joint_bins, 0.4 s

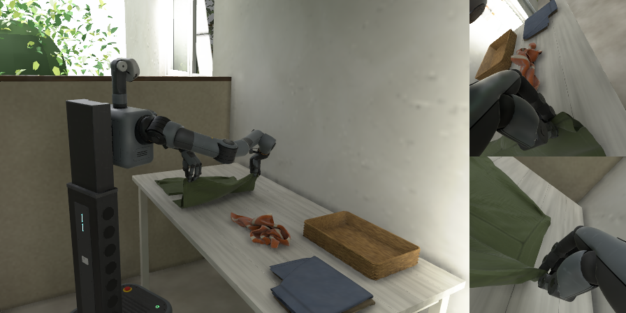R joints 39 66 -33 79 99 -66 -46, 624 -371 922, -2 -1 -100, 58 81 -2, 0, tips 17 42 123, 25 59 124, 6 57 125, -13 51 121. L joints 82 14 -84 119 60 -52 30, 246 -247 958, 0 3 -100, 13 99 3, 0, tips 15 -34 123, 24 -48 124, 6 -48 125, -13 -48 121. Torso joints 665. Base. Camera -1033 -1388 1548, 79 55 -27, 58 -81 4

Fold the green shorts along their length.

142 120 121 133 115 129 153 0 128 128 128 128 128 128 128 128 128 128 128 128 128 175 137 161 148 128 112 0 128 128 128 128 128 128 128 128 128 128 128 128 129 128 128 128
